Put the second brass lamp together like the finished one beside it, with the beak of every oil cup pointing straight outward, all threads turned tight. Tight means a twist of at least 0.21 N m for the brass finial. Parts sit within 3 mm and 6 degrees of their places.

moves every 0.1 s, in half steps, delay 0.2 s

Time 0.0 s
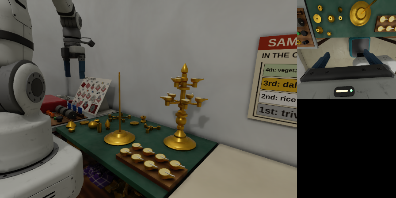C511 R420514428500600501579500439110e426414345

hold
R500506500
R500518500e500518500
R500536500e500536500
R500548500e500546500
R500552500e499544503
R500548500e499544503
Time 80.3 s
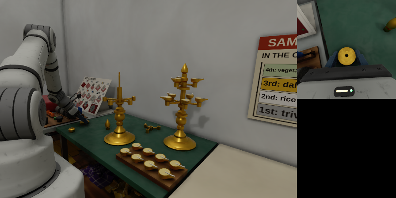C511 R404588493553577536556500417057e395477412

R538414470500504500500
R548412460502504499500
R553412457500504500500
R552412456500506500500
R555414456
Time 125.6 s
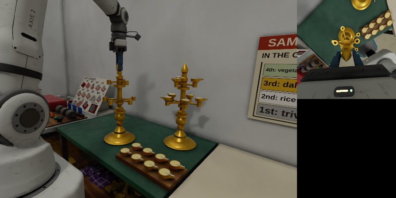C511 R468505441500600501544500410038e435431355

R500500500500384500500
R500500500500384500500
R500500500500384500500
R499500498500384500500
R500500500500384500500
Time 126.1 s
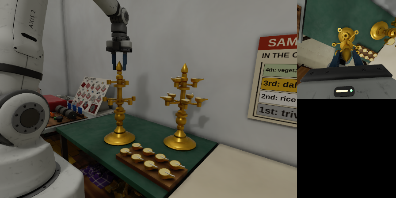C511 R468505441500600501600500492038e435431355

R500498500500384500500
R500498500502384499500
R500500500502384499500
R500500500500384500500
R500500500500384500500
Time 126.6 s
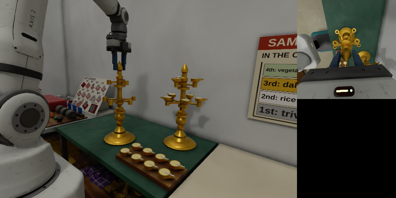C511 R468505441500600501557499582038e435431355

R500500500500392500500
R501498497500430500500
hold
R500500500
R500500500500500500484
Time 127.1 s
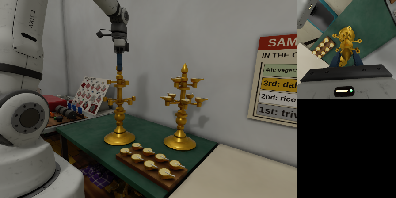C511 R468505441500600500478500597038e435431355

hold
hold
hold
R500500500500508500500
R500500500500548500500
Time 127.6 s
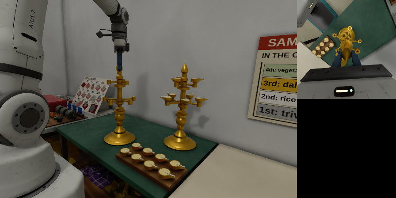C511 R468505441500600500477500597030e435431355

R500500500500590500500
R500500500500610500500
R500500500500614500500
R500500500500616500500
R500500500500616500500
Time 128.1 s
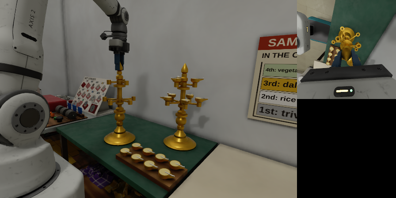C511 R468505441500600500539500592030e435431355

R500500500500616500500
R500500500500616500500
R500500500500616500500
R500500500500616500500
R500500500500616500500
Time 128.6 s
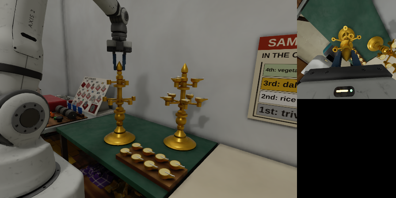C511 R468505441500600501599500513030e435431355

R500500500498616501500
R500500500498616501500
R500500500500616500500
R500500500500618500500
R500500500500618500500
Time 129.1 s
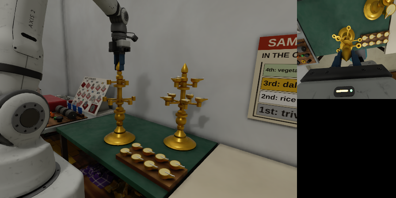C511 R467505441500600500562500421030e435431355

R500500500500616500500
R500500500500616500500
R502500499500616500500
R502500499500616500500
R502500499500616500500
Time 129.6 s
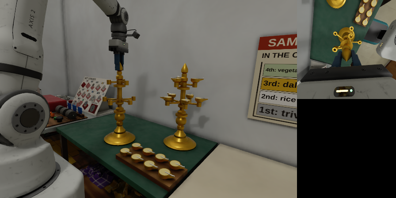C511 R467505441500600501462501407030e435431355

R502500499500616500500
R502500499500616500500
R500500500500608500510
R500500500500570500509
R500500500500528500500
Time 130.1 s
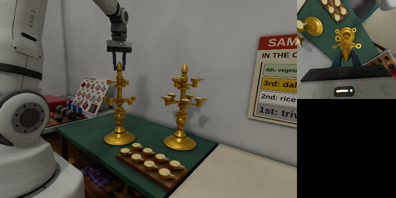C511 R468505441500600501401500485030e435431355

hold
hold
hold
R500500500500454500500
R500500500500408500500
R500500500500386500500
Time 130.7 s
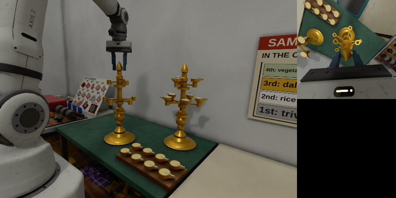C511 R468505441500600500400500506039e435431355

R500500500500384500500
R500500500500384500500
R499500498500384500500
R499500498500384500500
R500498500500384500500
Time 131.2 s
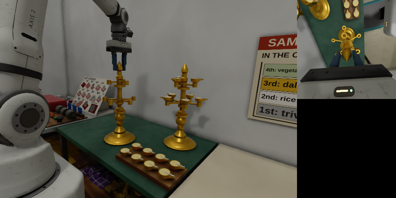C511 R468506441500600501436501423039e435431355

R500498500500384500500
R500500500500384500500
R500500500500384500500
R502500499500384500500
R502500499500384500500
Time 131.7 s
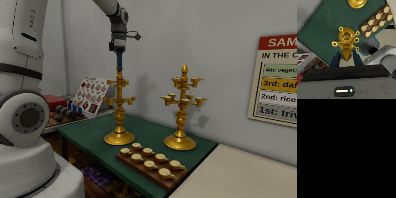C511 R468505441500600501534501406039e435431355

R500500500500384500500
R500500500500384500500
R500500500499384498500
R500498500499384498500
R500498500500384500500
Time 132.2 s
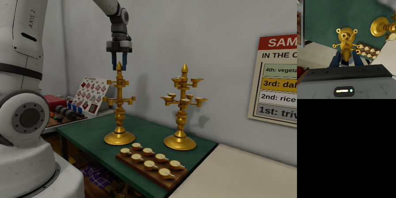C511 R468506441500600501598500482039e435431355

R500500500500384500500
R500500500500384500500
R499500498500384500500
R500500500500384500500
R500500500500384500500
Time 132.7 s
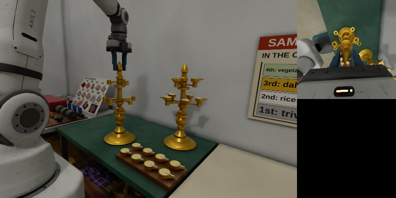C511 R468505441500600500565500576039e435431355

R500500500500392500500
R500500500500430500500
R500498500500472500500
hold
R500500500500500500484
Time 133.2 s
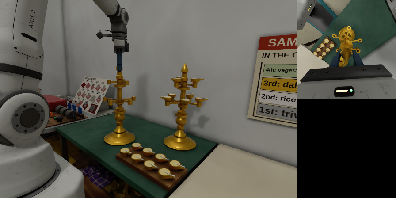C511 R468506441500600500480500598039e435431355

hold
hold
hold
hold
hold
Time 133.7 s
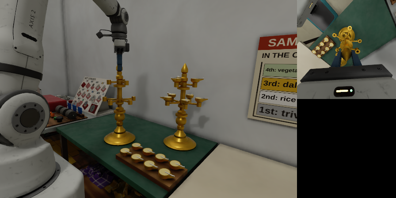C511 R468506441500600500477500597031e435431355

R500500500500508500491
R500500500500548500500
R500500500500590500500
R500500500500610500500
R500500500500614500500
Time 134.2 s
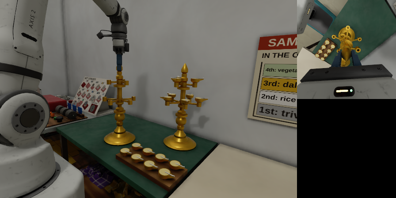C511 R468506441500600500499500600030e435431355

R500500500500616500500
R500500500500616500500
R500500500500616500500
R500500500500616500500
R501500502500616500500
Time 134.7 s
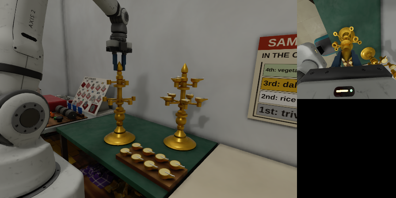C511 R468506440500600500585500552030e435431355

R501500502500616500500
R501500502500616500500
R501500502500616500500
R501500502500616500500
R501500502500616500500
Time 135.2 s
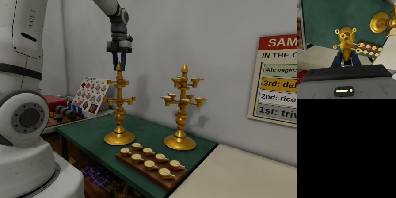C511 R467506440500600501588500453030e435431355

R501500502500616500500
R503500501500616500500
R503500501500616500500
R503500501500618500500
R502500499500616500500
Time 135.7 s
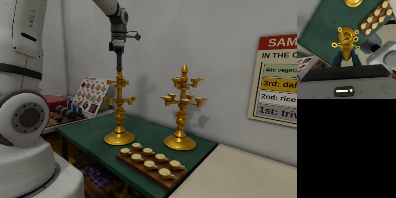C511 R467506441500600501504501400030e435431355

R502500499500616500500
R502500499500616500500
R502500499500616500500
R502500499500616500500
R502500499500608500510
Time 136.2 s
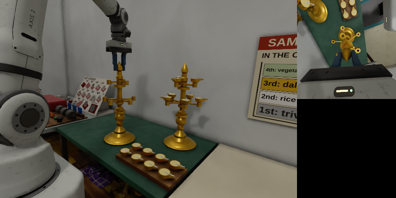C511 R467506441501600501415501447030e435431355

R502500499500570500508
R502500499500528500500
hold
R497500499500492500500
R497500499500454500500
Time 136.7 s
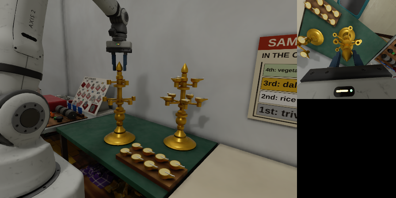C511 R468506441501600500400501506038e435431355

R500498500500412500500
R500498500500388500500
R500500500500384500500
R500500500500384500500
R500500500500384500500
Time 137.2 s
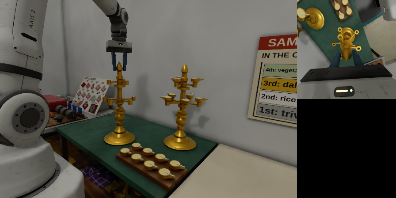C511 R468506441501600501416501446038e435431355

R500500500498384501500
R500500500498384501500
R500500500500384500500
R500500500500384500500
R499498498500384500500
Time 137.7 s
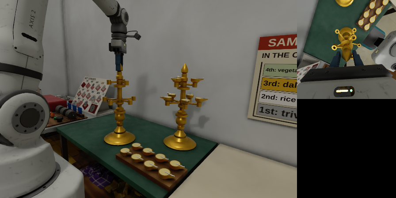C511 R468506441500600500504500400038e435431355

R500500500500384500500
R500500500500384500500
R500500500500384500500
R500500500500384500500
R500500500500384500500
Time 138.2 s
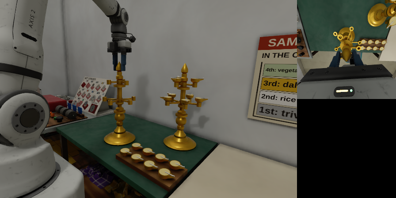C511 R468506441500600500588500453038e435431355

R500498500500384500500
R500498500500384500500
R500500500500384500500
R500500500500384500500
R500500500500384500500
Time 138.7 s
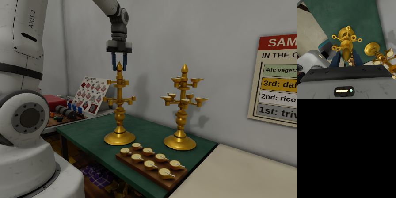C511 R468506441500600500585500552038e435431355

R500500500500384500500
R500500500500384500500
R500500500500384500500
R500500500500384500500
R499500498500392500500
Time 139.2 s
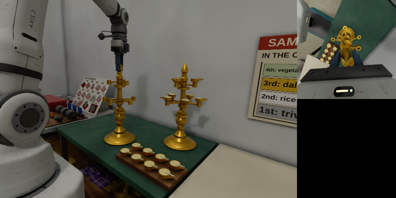C511 R468506441500600500498500600038e435431355

R500498500502430499500
R500498500502472499500
hold
R500500500498500501484
hold
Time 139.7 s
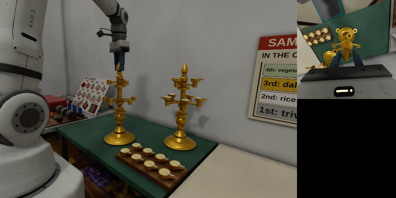C511 R468506441501600501440500580038e435431355

hold
hold
R500500500
hold
R500500500502500499492
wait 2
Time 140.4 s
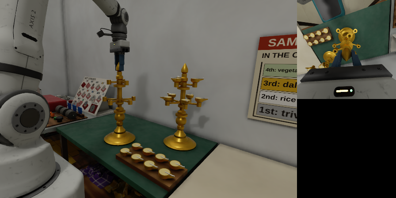C511 R468506441500600500440500580030e435431355

R500500500501546502500
R500500500501590502500
R500500500500610500500
R500500500500612500500
R500500500500612500500
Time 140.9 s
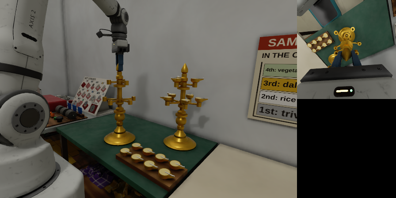C511 R468506441500600500467500594030e435431355

R500500500500612500500
R500500500500612500500
R500500500500612500500
R500500500500612500500
R500500500500612500500
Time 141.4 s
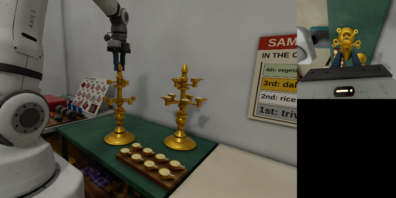C511 R468506441500600500562500579030e435431355

R500500500500612500500
R501500502500612500500
R501500502500612500500
R501500502500612500500
R501500502500612500500
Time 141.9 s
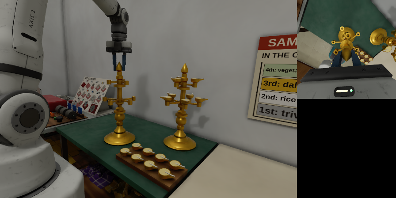C511 R468506440500600501600500490030e435431355

R501500502500612500500
R501500502500612500500
R501500502500612500500
R503500501500612500500
R503500501500612500500
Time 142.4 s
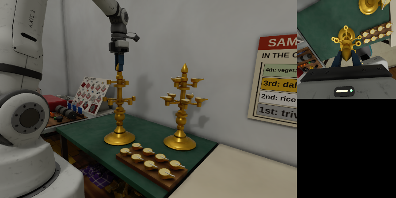C511 R467506441500600501545501411030e435431355

R502500499500612500500
R502500499500612500500
R502500499500612500500
R502500499500612500500
R502500499500614500500
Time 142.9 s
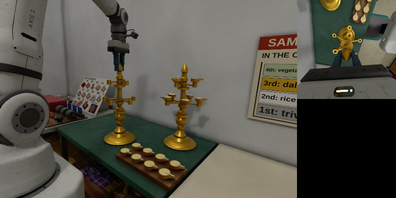C511 R467506441501600501449501414030e435431355

R502500499500606500500
R502500499500568500500
R502500499500528500500
hold
hold
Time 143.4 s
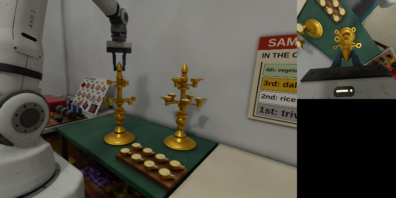C511 R468506441501600500401501484030e435431355

R502500499500504500515
hold
hold
hold
hold
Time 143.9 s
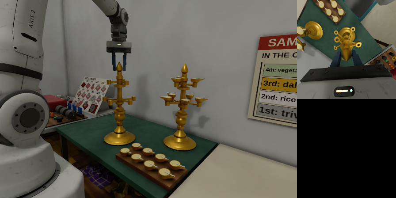C511 R468506441501600500401501487040e435431355

hold
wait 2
R500488496501494502500
R502476492499486503500
R506480482498472501500
R510496478497458499500
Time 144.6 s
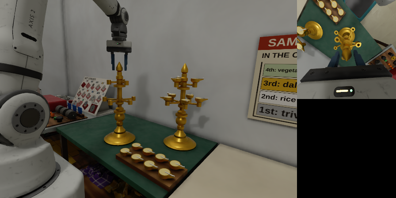C511 R468505440500600501401500485045e435431354

R518510468497442499500
R524520464497432499500
R536528463498426497500
R543532466498424497508
R549534469498424497500
